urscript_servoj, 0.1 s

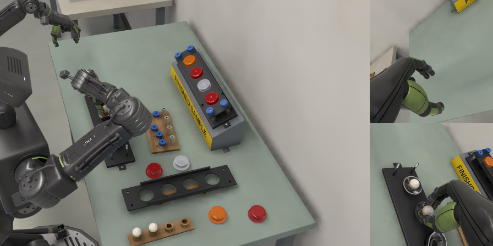R joints 120 6 -99 112 78 -67 85, 371 117 70, 0 -1 -100, 88 47 0, 17, tips 14 31 124, 24 63 125, 6 63 125, -10 43 56, -22 42 51. L joints 120 97 -87 110 91 -86 11, 370 474 133, 1 1 -100, -100 4 -1, 62, tips 15 -8 124, 24 -85 125, 7 -85 125, -10 -40 66, -21 -39 60. Torso joints 300. Base. Camera -95 -1113 1261, 40 60 -70, 86 -51 5
servoj([2.0955, 0.0966, -1.7268, 1.9485, 1.3637, -1.1753, 1.4760]) # right
rq_move(210) # right
set_thumb([0.014, 0.031, 0.124]) # right
set_index([0.024, 0.063, 0.125]) # right
set_middle([0.006, 0.063, 0.125]) # right
set_ring([-0.010, 0.043, 0.056]) # right
set_little([-0.022, 0.042, 0.051]) # right
servoj([2.1025, 1.6955, -1.5165, 1.9221, 1.5816, -1.4971, 0.1852]) # left
rq_move(90) # left
set_thumb([0.015, -0.008, 0.124]) # left
set_index([0.024, -0.085, 0.125]) # left
set_middle([0.007, -0.085, 0.125]) # left
set_ring([-0.010, -0.040, 0.066]) # left
set_little([-0.021, -0.039, 0.060]) # left
set_torso([0.300])
set_base([0.000, 0.000, 0.0000])

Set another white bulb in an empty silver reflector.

servoj([2.0761, 0.0886, -1.7450, 1.9591, 1.3285, -1.1683, 1.5022]) # right
rq_move(249) # right
set_thumb([0.015, 0.045, 0.120]) # right
set_index([0.023, 0.056, 0.123]) # right
set_middle([0.006, 0.055, 0.122]) # right
set_ring([-0.011, 0.043, 0.055]) # right
set_index([0.024, -0.086, 0.125]) # left
set_middle([0.007, -0.086, 0.125]) # left
set_little([-0.021, -0.040, 0.059]) # left
set_base([0.000, 0.000, -0.0001])
